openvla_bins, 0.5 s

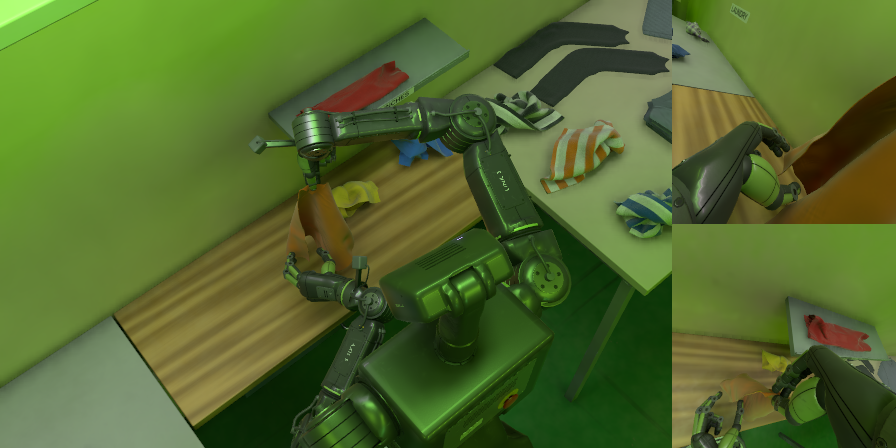R -47 -89 1616, 8 72 69, -7 -69 72, 0, tips 15 32 124, 23 47 124, 6 45 125, -10 43 56, -22 41 51. L -64 70 1762, -24 -56 79, 96 -25 11, 46, tips 15 -17 124, 23 -77 125, 7 -77 125, -10 -40 66, -22 -39 60. Base. Camera 2433, -5 -55 -83

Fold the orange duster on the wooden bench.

128 128 128 128 128 128 0 128 128 128 128 128 128 128 128 128 128 128 128 128 128 128 127 126 129 128 128 128 120 128 128 128 128 128 128 128 128 128 128 128 128 128 128 128 128 128 128
